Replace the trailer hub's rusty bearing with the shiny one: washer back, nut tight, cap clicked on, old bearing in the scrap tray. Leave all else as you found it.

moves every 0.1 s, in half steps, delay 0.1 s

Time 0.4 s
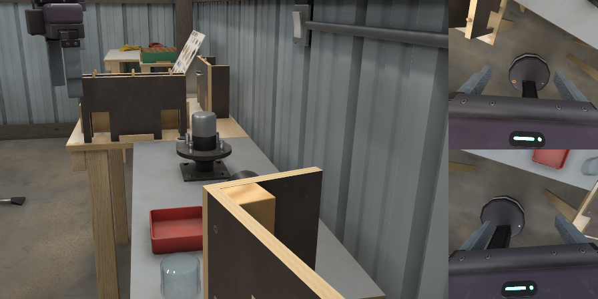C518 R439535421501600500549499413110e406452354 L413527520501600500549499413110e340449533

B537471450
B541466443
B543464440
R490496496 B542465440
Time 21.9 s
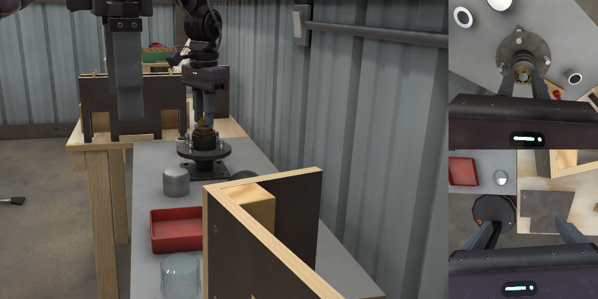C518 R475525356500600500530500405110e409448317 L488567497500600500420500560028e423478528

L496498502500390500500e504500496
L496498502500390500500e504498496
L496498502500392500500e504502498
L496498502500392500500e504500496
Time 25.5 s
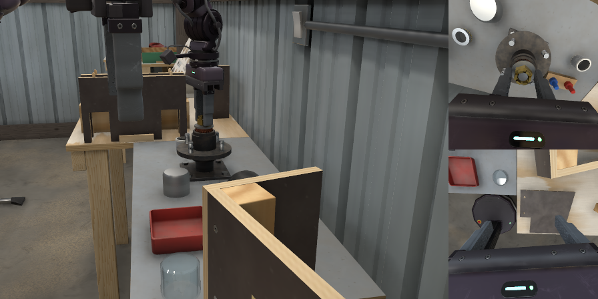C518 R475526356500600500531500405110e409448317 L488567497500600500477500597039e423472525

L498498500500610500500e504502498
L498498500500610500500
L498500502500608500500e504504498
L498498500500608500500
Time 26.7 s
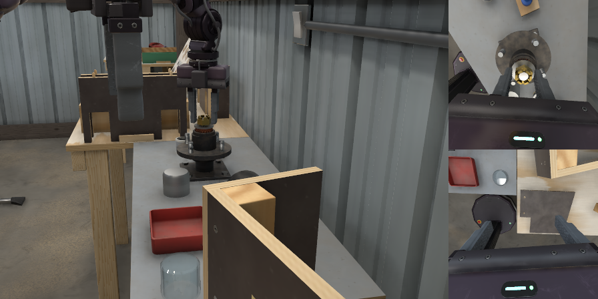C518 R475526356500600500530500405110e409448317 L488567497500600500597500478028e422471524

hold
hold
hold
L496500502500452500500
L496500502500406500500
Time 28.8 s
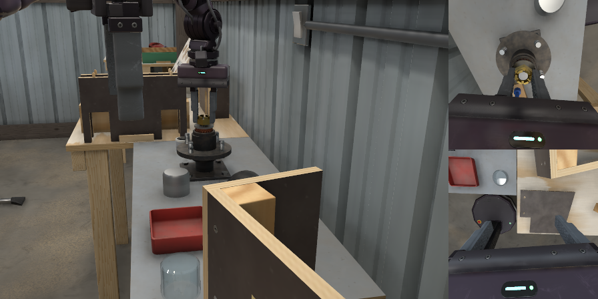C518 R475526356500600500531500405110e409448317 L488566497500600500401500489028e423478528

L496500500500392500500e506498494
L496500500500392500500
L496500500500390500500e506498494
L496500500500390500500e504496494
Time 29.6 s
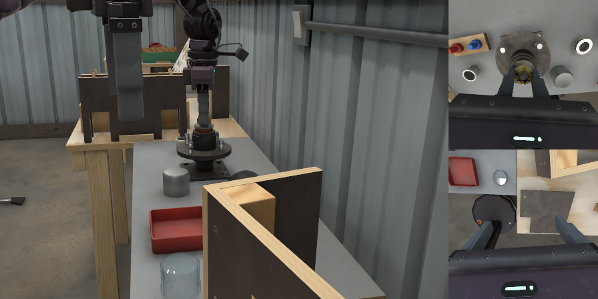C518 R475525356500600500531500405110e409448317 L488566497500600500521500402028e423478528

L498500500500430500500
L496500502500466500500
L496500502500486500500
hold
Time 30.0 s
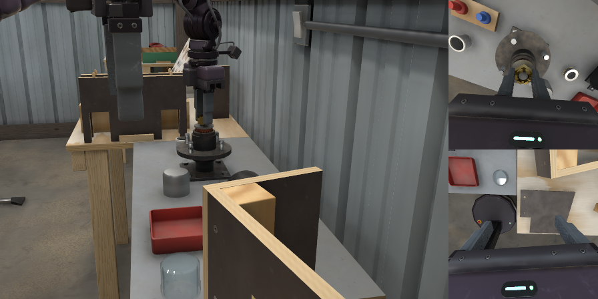C518 R475526356500600500531500405110e409448317 L488566497500600500553500415036e423480529

L498498500
hold
hold
hold
L498498500500546500500
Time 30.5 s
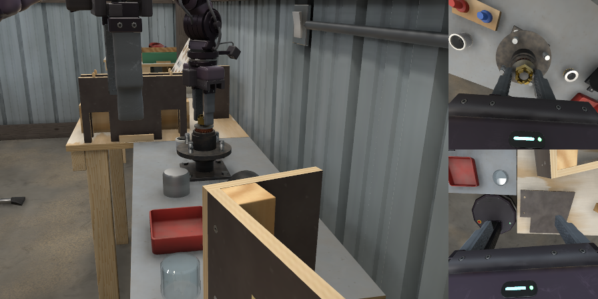C518 R475525356500600500531500405110e409448317 L488566497500600500553500415039e423480529

L498498500500592500500e504484490
L498500500500608500500
L498498500500610500500
L498498500500610500500e503480486
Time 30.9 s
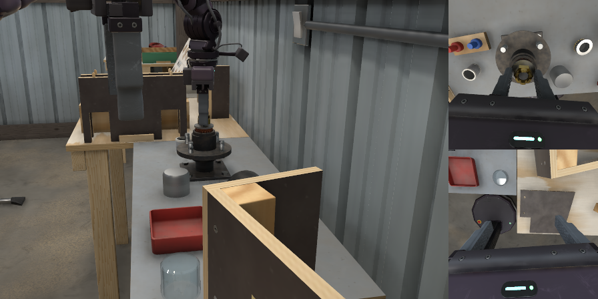C518 R475525356500600500530500405110e409448317 L488566497500600500480500402039e423476527

L498500500500608500500
L498498500500608500500e501478486
L496498500500610500500
L496498500500610500500e504496494
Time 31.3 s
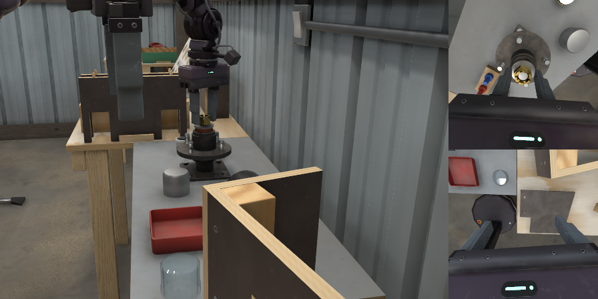C518 R475525356500600500530500405110e409448317 L488566497500600500414500449039e422471525

L498500500500608500500e504508500
L498500502500608500500
L498500502500610500500e504502498
L498498500500610500500
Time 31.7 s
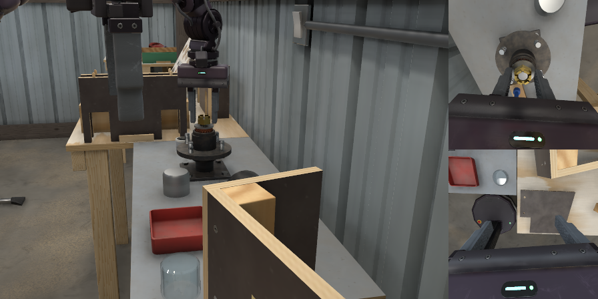C518 R475525356500600500531500405110e409448317 L488566497500600500405500530039e423471525

L496498500500608500500e504504498
L498498500500608500500
L498500500500608500500e504504498
L498498500500610500500
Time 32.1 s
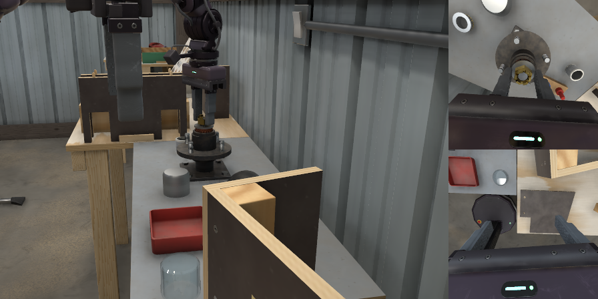C518 R475525356500600500531500405110e409448317 L488566497500600501458500591039e423471525

L496500502500610500500e504506500
L498498500498610500500
L498500500498608500500e504508500
L498498500500608500500
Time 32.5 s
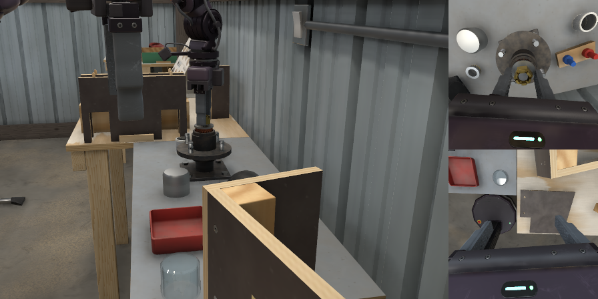C518 R475526356500600500531500405110e409448317 L488566497500600500539500592039e422472525

L496498502500608500500e504504500
L498498500500610500500
L498500500500606500477e504506500
L498498500500590500500
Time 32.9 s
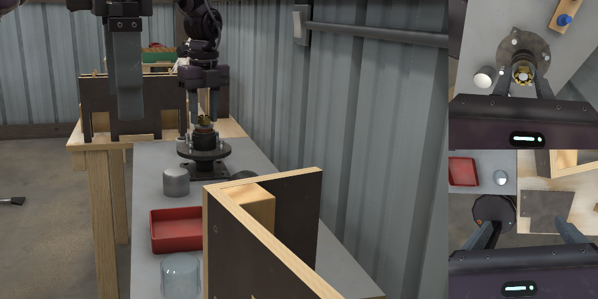C518 R475525356500600500531500405110e409448317 L488566497500600500594500534039e423472525

L496500502500566500500
L498498500500536500500
L496498500500512500500
hold
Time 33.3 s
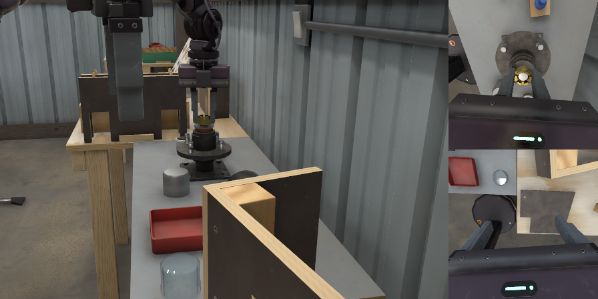C518 R475526356500600500531500405110e409448317 L488566497500600500600500503028e422471525

hold
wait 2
L496498498500454500500
L496498498500406500500
L496498500500392500500
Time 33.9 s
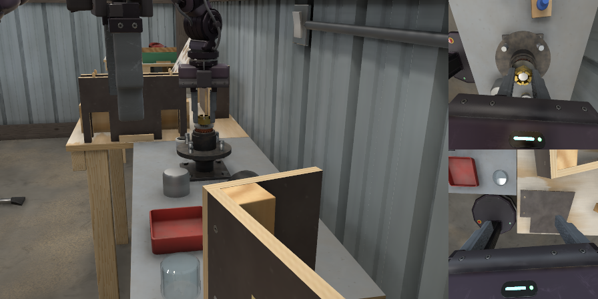C518 R475526356500600500531500405110e409448317 L488566497500600500596500527028e423473526

L498498500500390500500
L498498500500390500500
L498498500500392500500
L498498500500392500500e504502496
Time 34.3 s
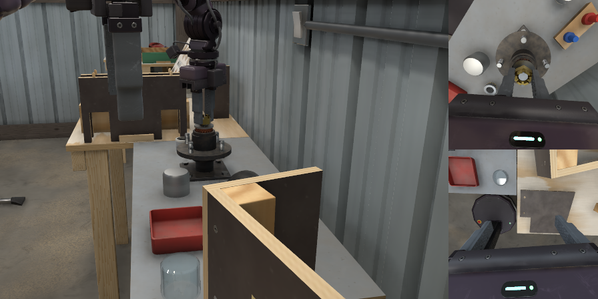C518 R475525356500600500531500405110e409448317 L488566497500600500545500589028e423478528

L498498500500390498500
L498498500500390500500e504494494
L498498500500390500500
L498498502500392500500e504498496
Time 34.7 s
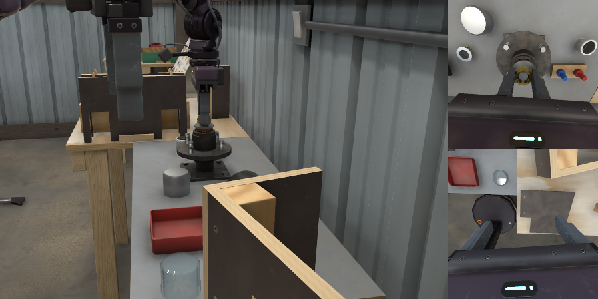C518 R475525356500600500531500405110e409448317 L488566497500600500464500593028e423478528

L498498502500392500500e504496494
L498498502502390500500e504502496
L498498502500390500500e504500496
L496498502500392500500
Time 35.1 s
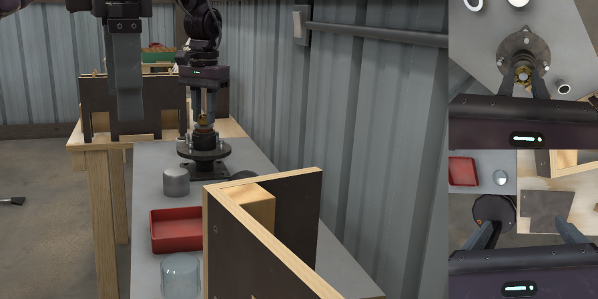C518 R475526356500600500530500405110e409448317 L488566497500600500407500536028e423477528

L496498502502392500500e504498496
L496498502500390500500
L496498502500390500500e504496494
L496498502500392500500
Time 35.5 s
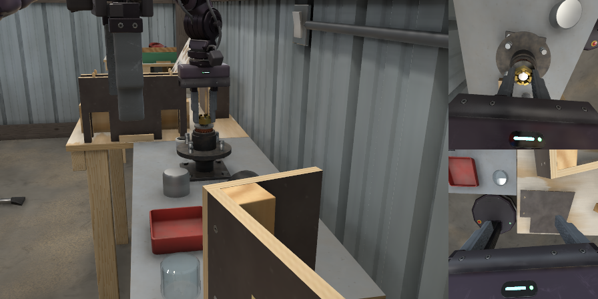C518 R475526356500600500530500405110e409448317 L488566497500600499411500455028e423477528

L496498502500392500500e506502496
L496498502500390502500e506494492
L494498502500390500500
L494498502500390500500e504500496
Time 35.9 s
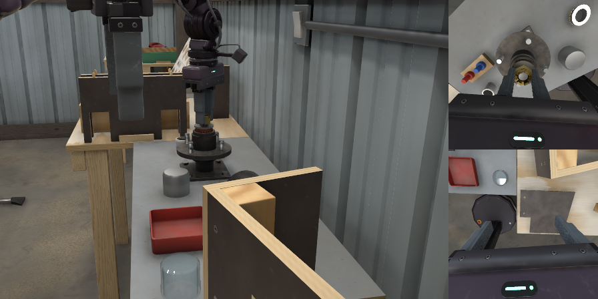C518 R475525356500600500530500405110e409448317 L488566497500600500473500404028e423478528

L494498500500394502511
L494498500500412500500e506504496
L494498500500434500500
L494498500500464502500
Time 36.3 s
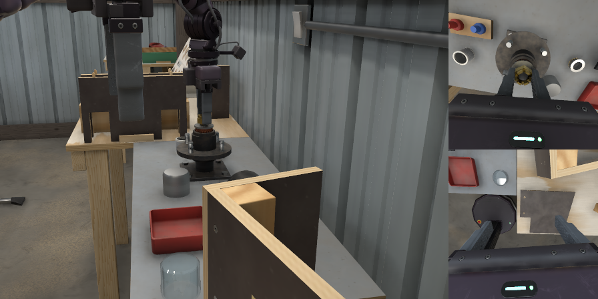C518 R475526356500600500531500405110e409448317 L488566497501600500544500410028e423478528

L494498500500488500500
hold
hold
hold
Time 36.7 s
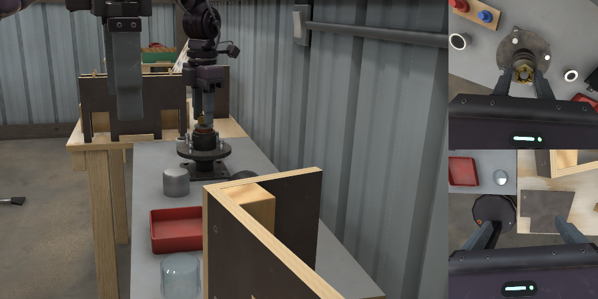C518 R474525356500600500531500405110e409448317 L488566497500600500553500415039e422478529

hold
hold
hold
L498498500500546500500
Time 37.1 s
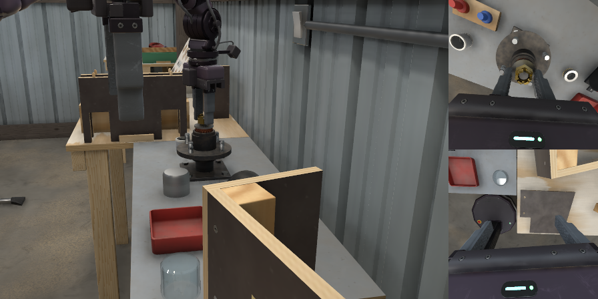C518 R475525356500600500531500405110e409448317 L488566497500600500553500415039e423478529

L498498500500592500500
L498498500500608500500e503480486
L498500500500608500500
L498498500500610500500
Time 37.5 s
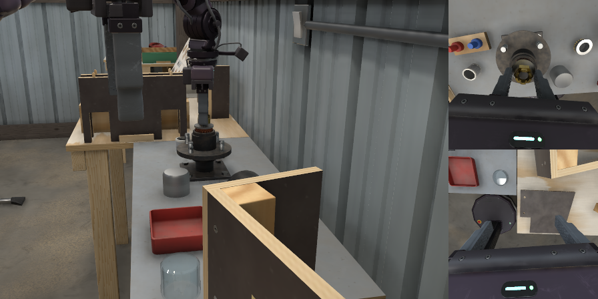C518 R475526356500600500531500405110e409448317 L488566497500600500480500402039e422475527

L498498500500610500500e505480484
L498498500500608500500
L496500500500608500500e506494492
L496500500500610500500
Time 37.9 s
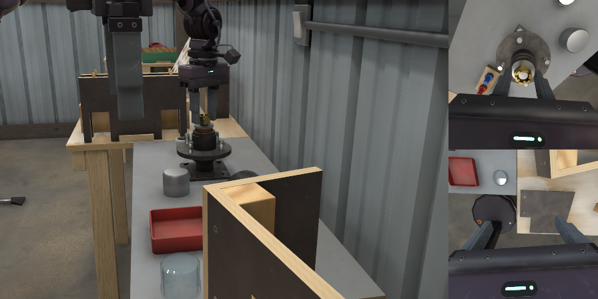C518 R475525356500600500531500405110e409448317 L488566497500600500414500449039e422471525

L498500502500608500500e504504498
L498498500500608500500
L498498500500608500500e504504498
L498498500500610500500
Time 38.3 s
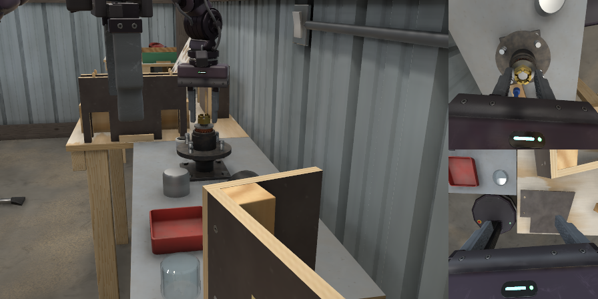C518 R475526356500600500531500405110e409448317 L488566497500600500404500529039e422471525

L496500500500610500500e504504498
L498498500500610500500
L498498502500608500500e504504500
L498498500500608498500
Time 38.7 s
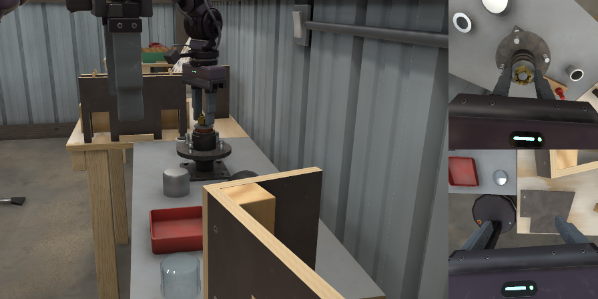C518 R475525356500600500531500405110e409448317 L488566497500600500457500590039e423471525

L496500500500608500500e502504500
L496498500500610500500
L498498500500602500477e504506500
L498498500500566500500
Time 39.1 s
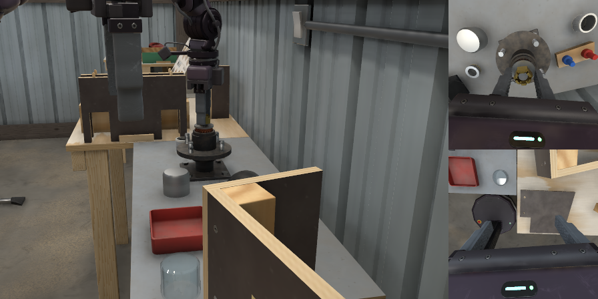C518 R475525356500600500531500405110e409448317 L488566497500600500536500593039e422471525

L498500502500528500500
hold
hold
L498498500500500500500
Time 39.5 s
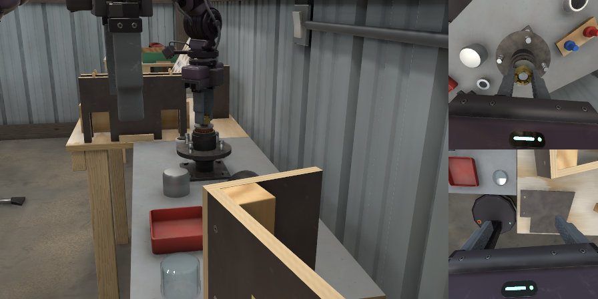C518 R475526356500600500531500405110e409448317 L488566497500600500548500588028e422471525

hold
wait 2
L498498500500454500500
L498498500500408500500
L498498500500392500500
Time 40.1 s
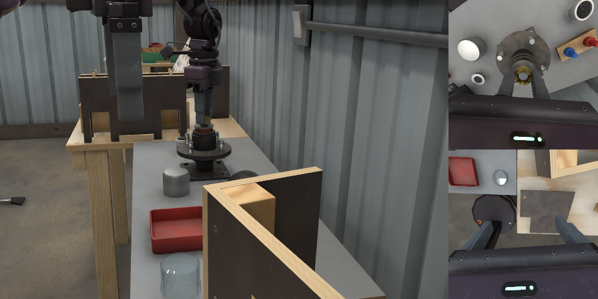C518 R475525356500600500531500405110e409448317 L488566497500600500515500599028e423474526

L498498500500390500500
L498498500500390500500e504518504
L498498502500392500500e502502498
L498498502500392500500e502500498
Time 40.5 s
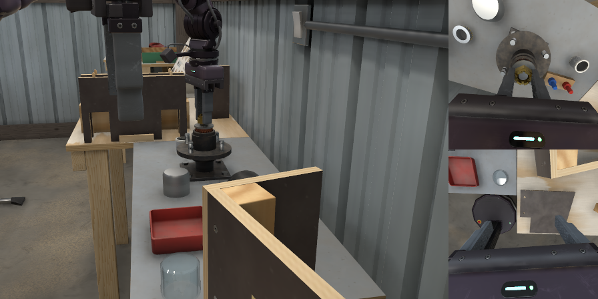C518 R475526356500600500531500405110e409448317 L488566497500600500437500578028e423477527

L498498502500390500500e502504500
L498498502500390500500e504500496
L498498502500392500500
L496498502500390500500e504498496
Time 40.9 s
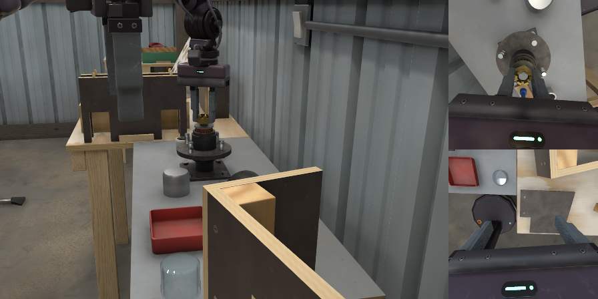C518 R475526356500600500530500405110e409448317 L488566497500600500400500506028e423478528

L496498502500390500500
L496498502500392500500e504500496
L496498502500392500500e504496494
L496498502500390500500e504500496
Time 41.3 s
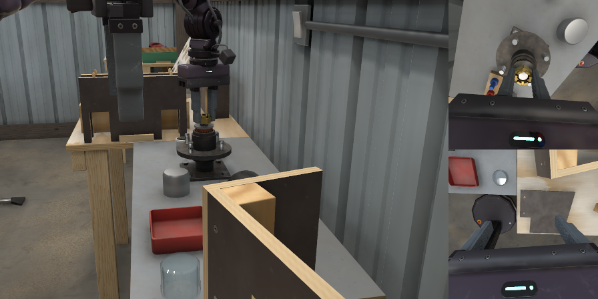C518 R475526356500600500531500405110e409448317 L488566497500600500429500430028e423477528

L496498502500390500500e504500496
L496498502500392500500
L496498502500392500500e504498496
L494498500500394500500
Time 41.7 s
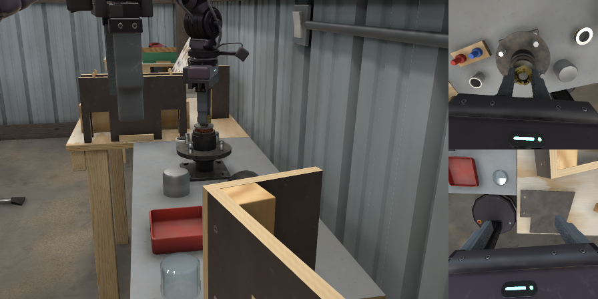C518 R475525356500600500531500405110e409448317 L488566497500600500504500400028e422477528

L494498500500404500500e506506498
L496494500500442500500
L496490500
L496492500500498500500
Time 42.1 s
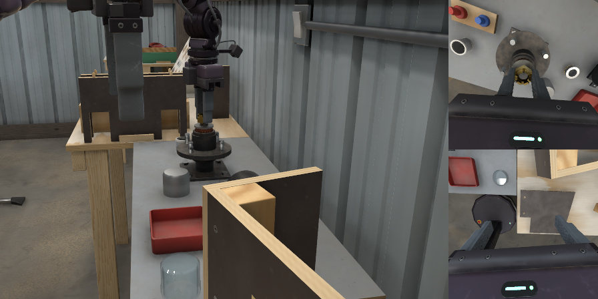C518 R475526356500600500531500405110e409448317 L488565497500600500548500412028e422478528

hold
hold
L496488500500506500500
L500478498500512500500
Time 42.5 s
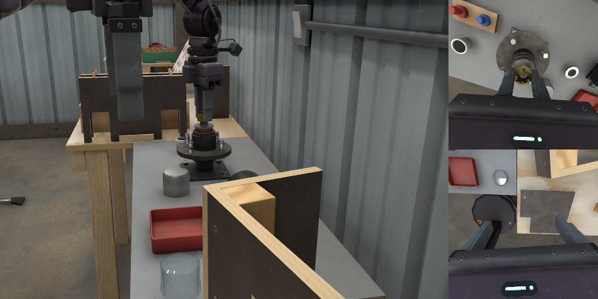C518 R475526356500600500531500405110e409448317 L488564497500600500546500411028e422477528

L512476490500514500500
L529482479500514500500e530484459
L549504468500514500500e548494442
L562528459500514500500e559514432
